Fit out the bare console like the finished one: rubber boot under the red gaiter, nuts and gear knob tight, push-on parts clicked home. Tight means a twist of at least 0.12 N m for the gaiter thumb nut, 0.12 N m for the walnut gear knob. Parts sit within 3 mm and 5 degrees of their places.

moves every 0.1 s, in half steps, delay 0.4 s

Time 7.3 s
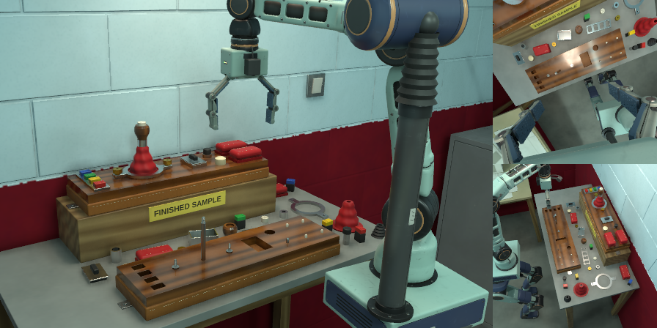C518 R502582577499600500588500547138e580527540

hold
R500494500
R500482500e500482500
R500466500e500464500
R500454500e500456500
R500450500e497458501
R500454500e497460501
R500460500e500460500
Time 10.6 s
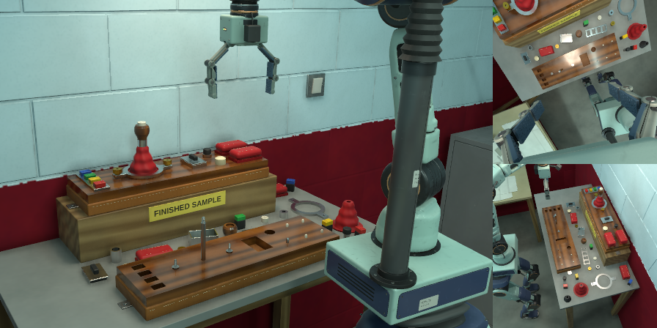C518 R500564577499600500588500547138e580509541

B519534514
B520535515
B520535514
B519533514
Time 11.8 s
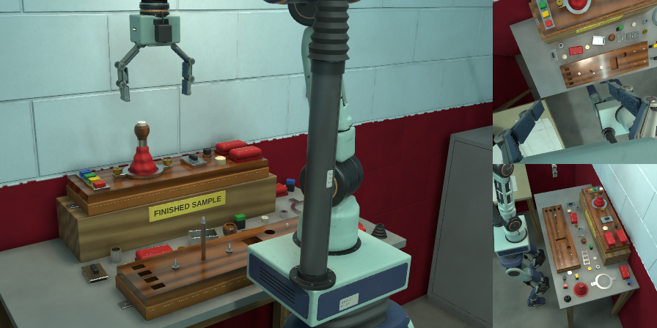C518 R452564565500600501582500557138e536509538

hold
hold
hold
hold
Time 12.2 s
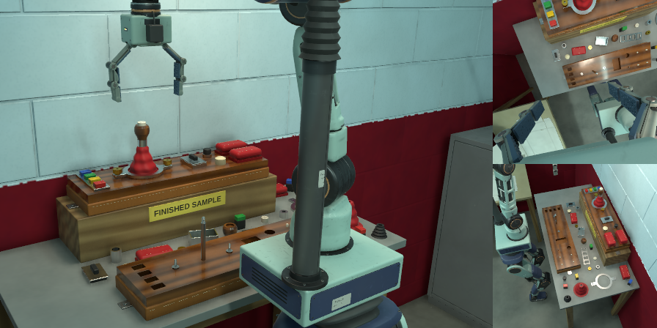C518 R449564564499600501582500557138e531509538

hold
Re503500510
hold
Re504500512
hold
R501498503e505500510
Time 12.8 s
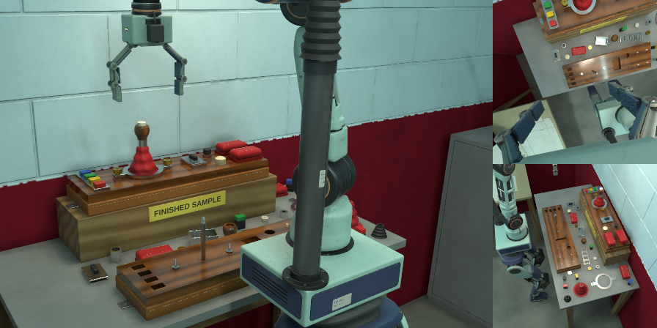C518 R449564564499600500582500557138e531509538

Re504502512
hold
Re505502515
Re506502519
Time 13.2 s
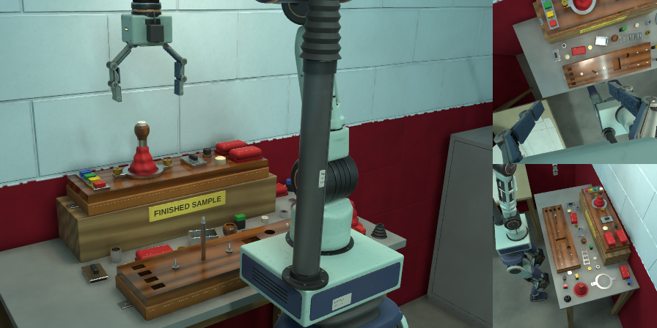C518 R449564564500600501582500557138e532509540

Re507502522
Re507502522
R501498498e507504526
Re507506533
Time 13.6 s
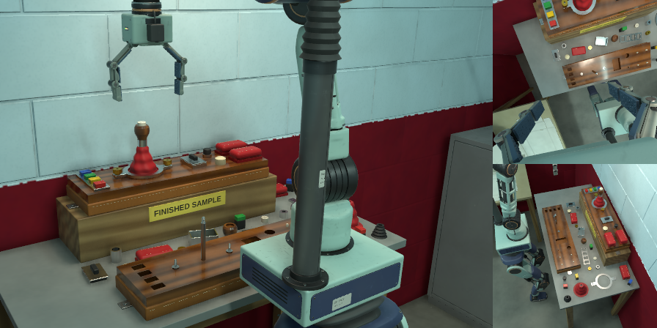C518 R449564564500600501582500557138e533509542

Re506508541
Re506510547
R500500500499500502500e504514553
R504500501e506518558
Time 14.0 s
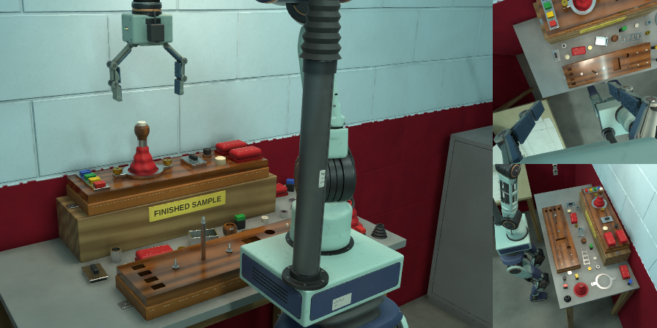C518 R449564564500600501582500557138e534510548

R520504514e521508529
R537510520e539496499
R554522526e555494497
R562532534500498500500e564502511
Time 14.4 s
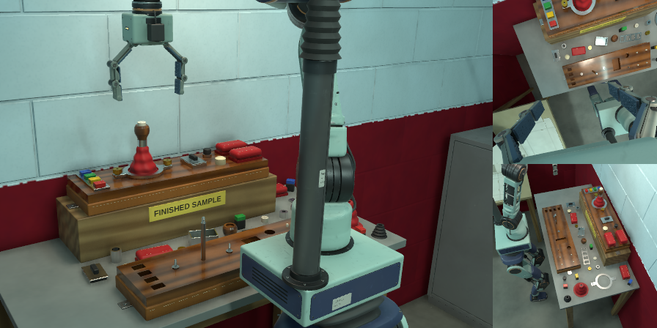C518 R449564563500600501582500557138e535512557

R572542542e576514532
R587550547500498500500
R598558551500498500493
R601560555501498498500
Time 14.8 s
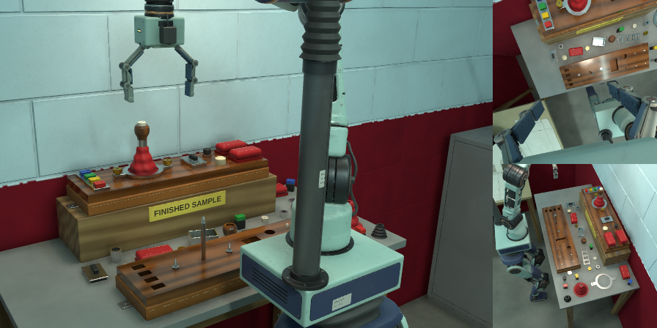C518 R456567567499600501582500557138e543512560

R598562553501496498486
R596564552
R598562553499498497488
R598562553499496497500
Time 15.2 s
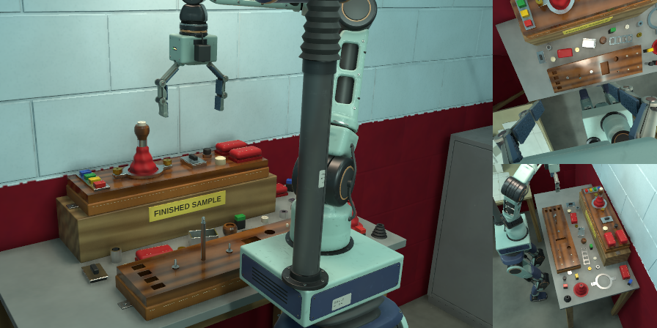C518 R475578577498600501581501559137e563518569

R598564553501496498484
R598564551
R598562551501498498483e578562491
R598562553501496498500e573566487
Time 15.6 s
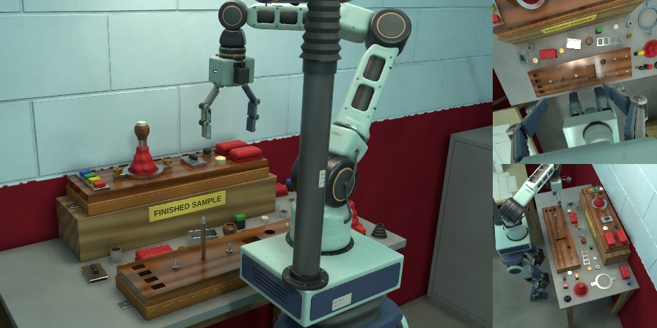C518 R496592589499600500579501561118e584529575

R598564553501496498483e567564480
R599564554501496498500e561562474
R598562553501496498484e555558471
R599562554503496497500e549558471
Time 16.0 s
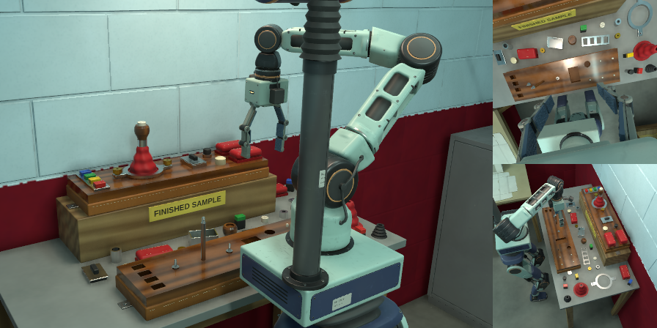C518 R518606600499600500578501563097e603542574

R599562556503496497488e543556471
R597562555e536554473
R599564554501498498495e531552475
R601564555501498498500e525548477
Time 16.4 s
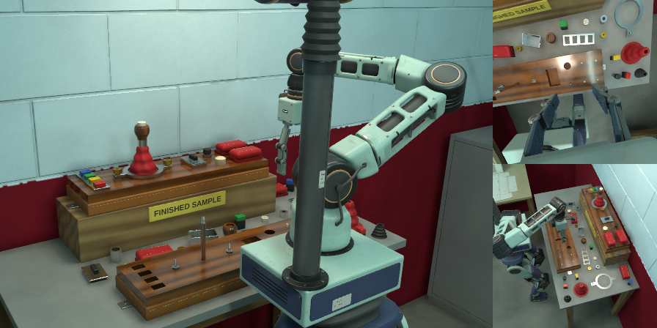C518 R539620611498600499575502566074e617557569

R599562554501496498500e521546482
R597562555e517544489
R599564556503498497500e514544490
R599566554503498497500e510542495
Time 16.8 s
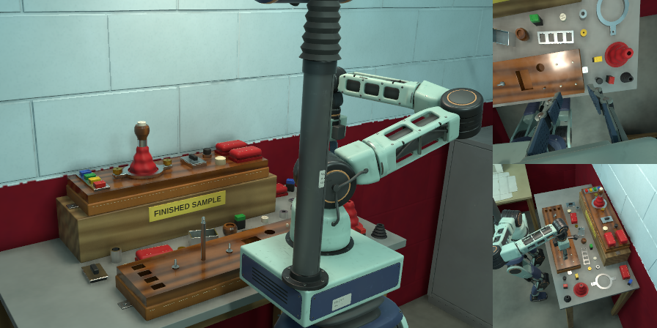C518 R561634623499600500573501568058e626570563

R598564553501498498500e505538504
R594564552501498498500e500534511
R584560548e500534513
R569552538e498532516
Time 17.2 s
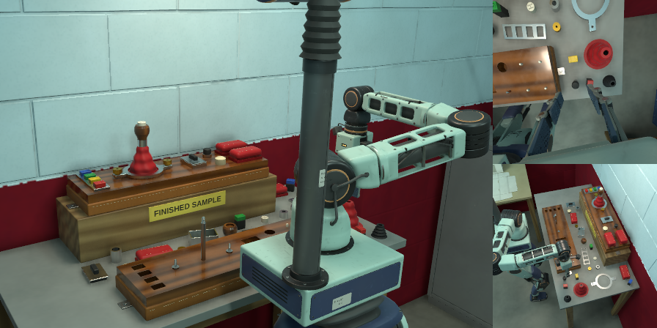C518 R582648634498600500572501570058e630581560

R545540527
R524528515
R510516508
hold
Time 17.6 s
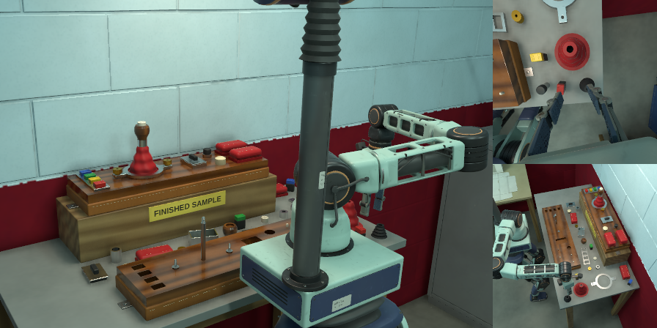C518 R603662645498600499570502571058e630590561

hold
hold
hold
hold
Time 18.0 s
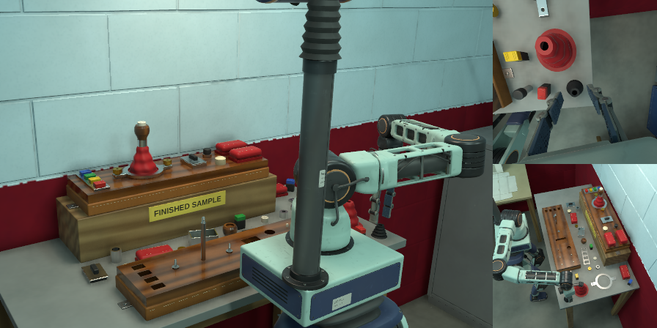C518 R609669648499600500570501571058e630593563

R500512496501498498500
R501524492499498497500
R503536492
R501542496
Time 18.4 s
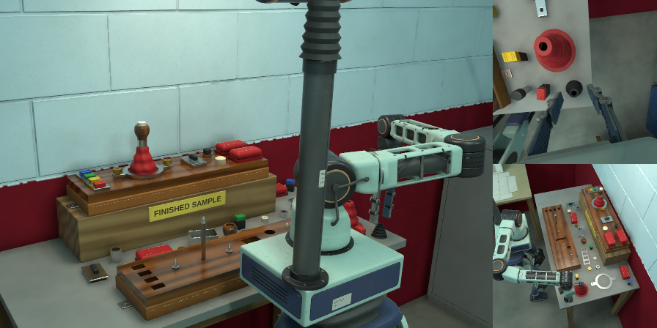C518 R609669648499600500571500571058e630593563

R501536498e503526497
R500522500
R500510500
hold
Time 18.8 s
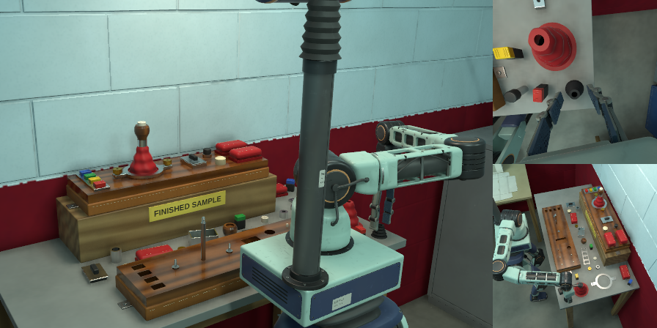C518 R610675647501600500570500572058e630594563

hold
R500498500500500500479
hold
hold
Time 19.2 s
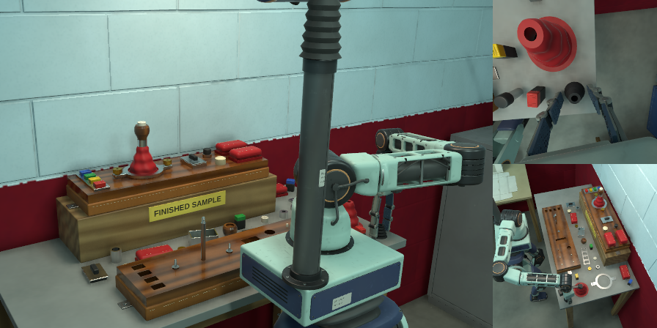C518 R609679647500600500570500572058e630598563

hold
R500500500500500500493
hold
hold
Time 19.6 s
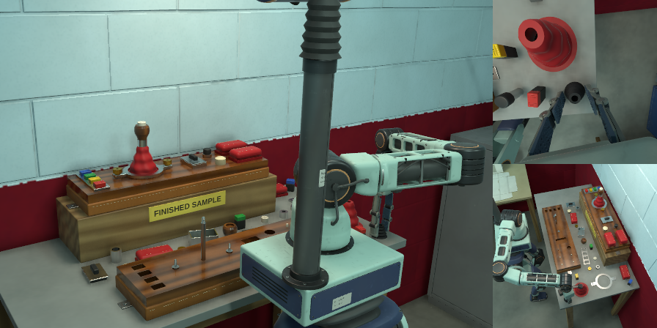C518 R609679647500600500570500572043e630598563

hold
R498480499
R489458494
R467442479e504468484
R440436465500498500500e504470482
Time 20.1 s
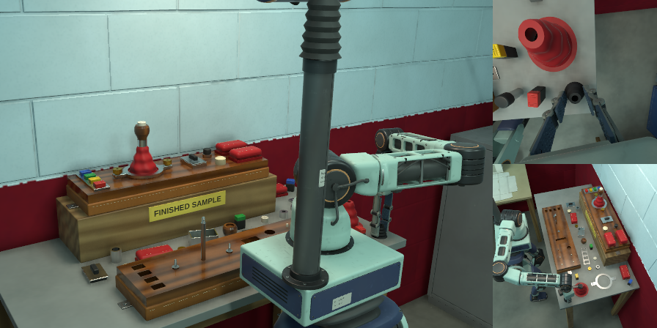C518 R609679647500600500570500572041e630598563

R417438452500496500500e504470482
R403446445e499464491
R398458441497496501500e496470499
R396462440497496501500e493474508
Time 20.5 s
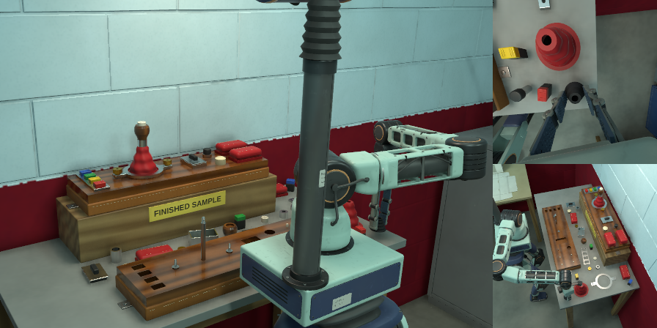C518 R606671645501600500570499571041e631593561

R394466440497496501500e493476512
R393470439497496501500e490476522
R393470439499494502500e485474529
R393470439499494504500e477474538
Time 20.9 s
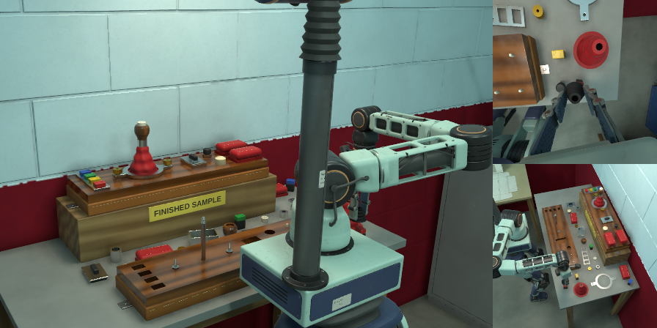C518 R586659633501600501568498573041e631586558

R393470439497496503500e471470549
R391470438497496501500e465468560
R391470438497494501500e453464568
R391470438497494503500e444460571
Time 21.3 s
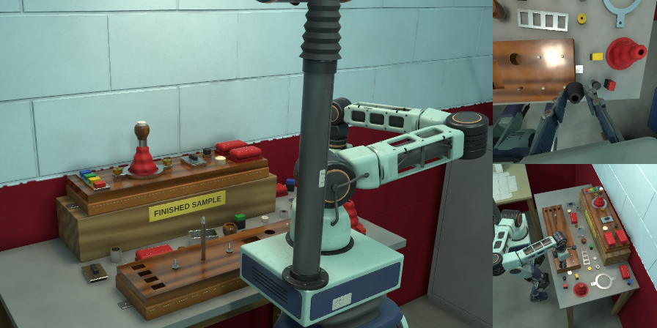C518 R563652620502600501566498576041e629580563

R390468440499494504500e432458573
R389468438499494502500e421456575
R389470438e408454575
R389470438497496503500e396452568
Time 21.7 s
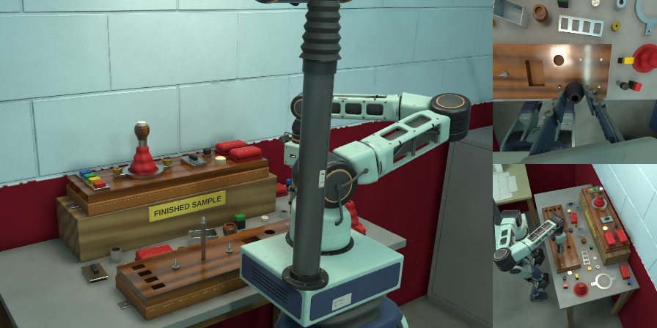C518 R540646607502600501563498578041e620572575

R389468438497494503500e389450559
R391470438e380452547
R393474439497496503500e378456536
R399478444e385462523
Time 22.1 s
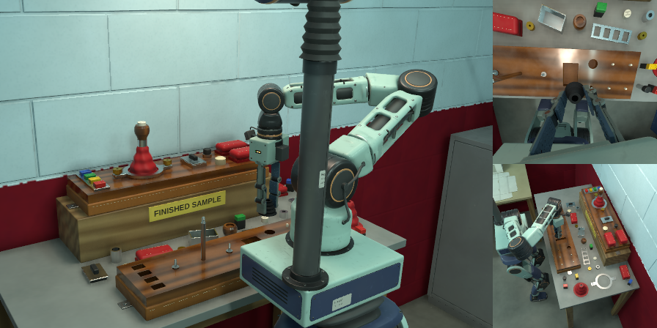C518 R517639594502600501560498580041e603561591

R415484454499498502500e402472517
R437492464499498502500
R461504479
R484512492
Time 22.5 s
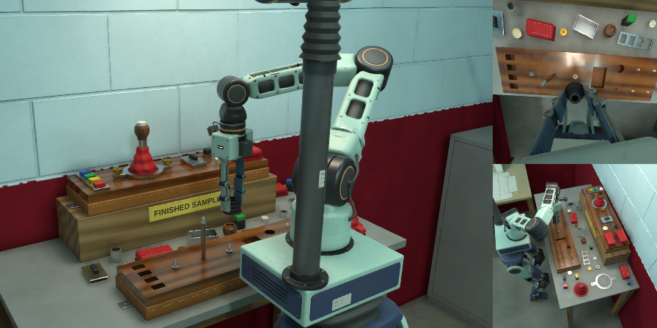C518 R494633580502600500557499582041e577550601

R494508498
hold
hold
hold
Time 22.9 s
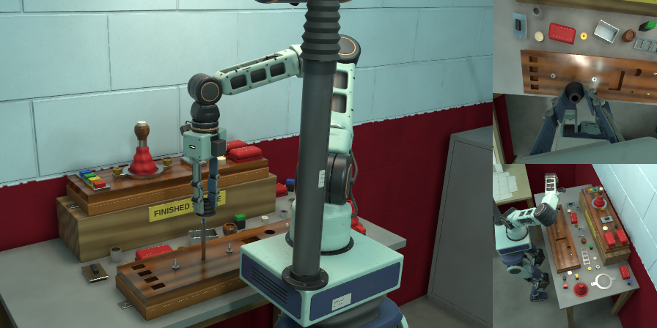C518 R480631573502600500556499583041e559545603

hold
R499520504
R497542508502500501500
R498560506e486518514
R499568502e482522519
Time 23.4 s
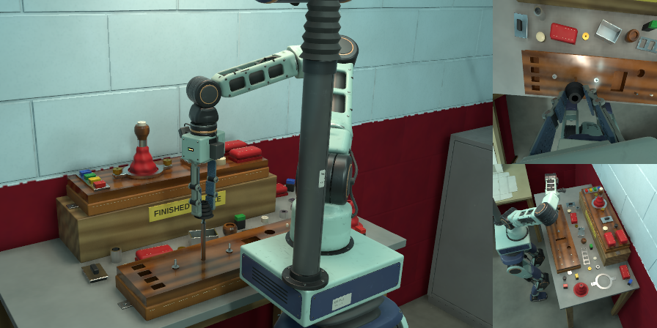C518 R479632572501600500556500583041e559545604

R500572500e480524518
R500570500e479522518
R498570499e474524518
R498564499e475524516
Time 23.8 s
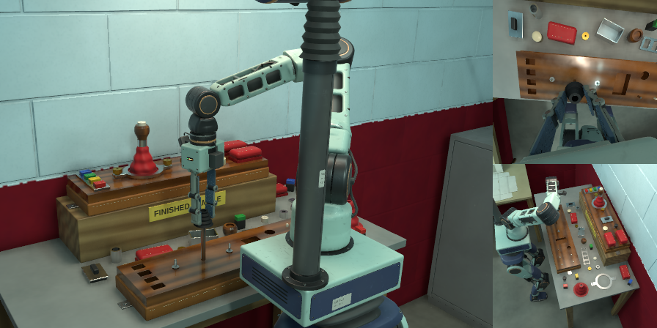C518 R479640573501600501556499583040e556547605

R500548500e483518513
R501530498
R501516498
hold
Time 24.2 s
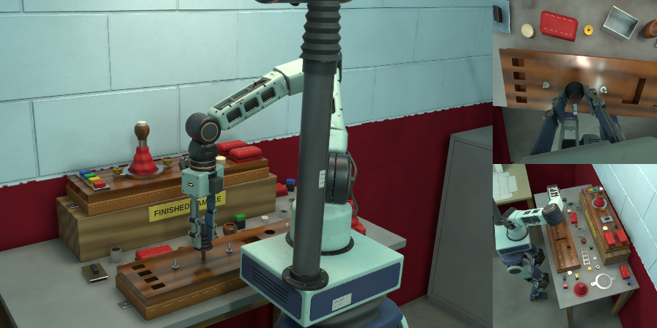C518 R479656573501600500556499583040e551553609

hold
R500500500
hold
hold
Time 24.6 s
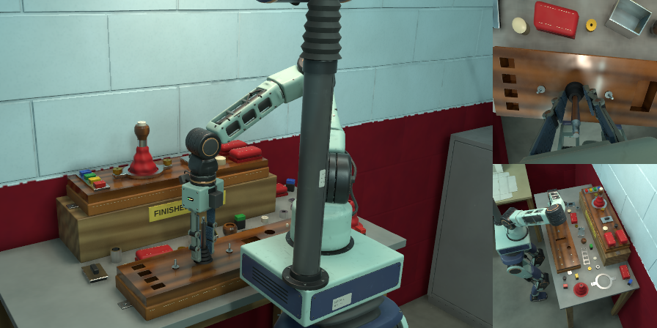C518 R479664573500600501556499583040e547555611

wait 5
R500500500500500500510
hold
hold
hold
R500496500
R500478500
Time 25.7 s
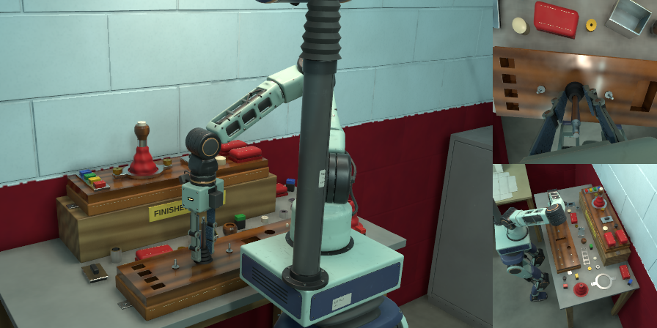C518 R479664573501600501556499583044e548555611

R502456501
R501424503e537468480
R504398506e550468476
R513384511e562470472
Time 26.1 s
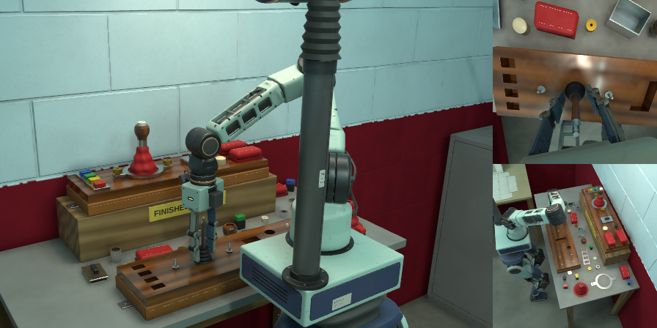C518 R479663573501600501556499583050e548555611

R525384520500500500500e569476470
R543398535e584492474
R562424551e594510477
R579466568e604530479
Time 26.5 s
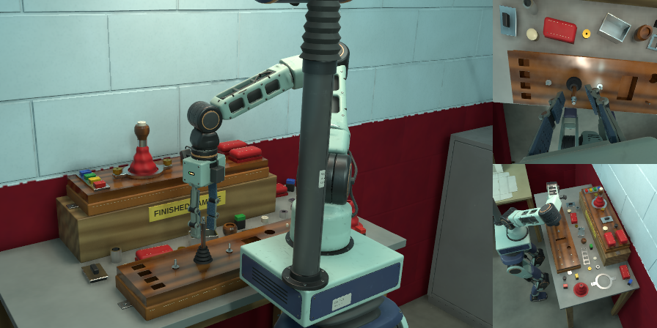C518 R480645574500600501556499583050e555549607

R591502576499500497503e606546479
R598518581501500498500e604552472
R599522584501500498504e599552464
R598522581e587552462
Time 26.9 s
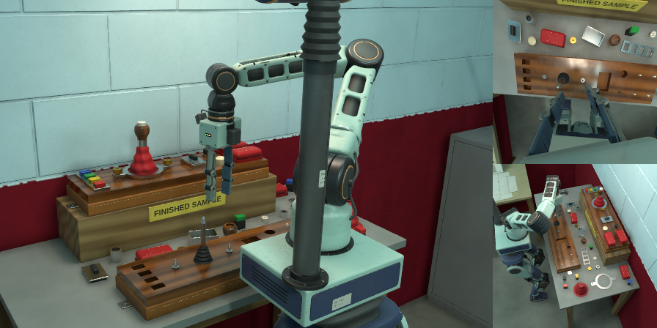C518 R490625583499600501556500583050e574547601

R598522581503500499503e577552458
R601522584e568546455
R600524582e554540458
R597524583e546538462
